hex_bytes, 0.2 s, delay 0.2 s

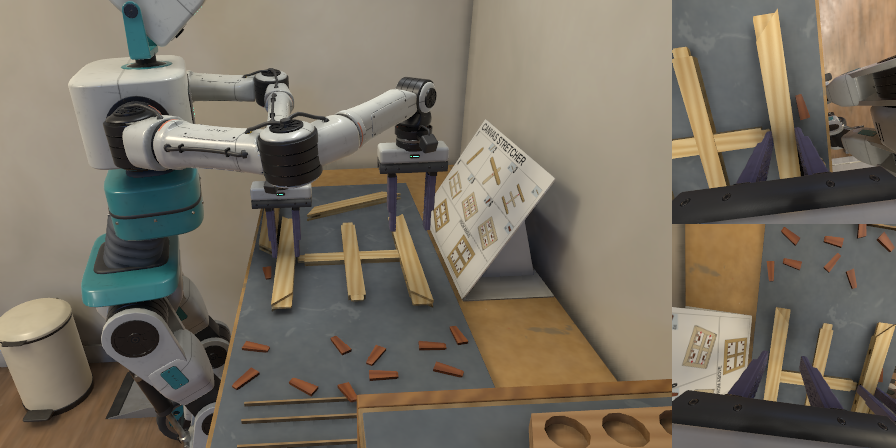R 136 461 915, 0 100 0, -100 0 -3, 58. L -132 568 1006, -1 100 0, -100 -1 -4, 39. Base. Camera 613, -1 45 89, 100 3 0

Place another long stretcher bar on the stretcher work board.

8008008008008008008B6800800800800800800C51800800800
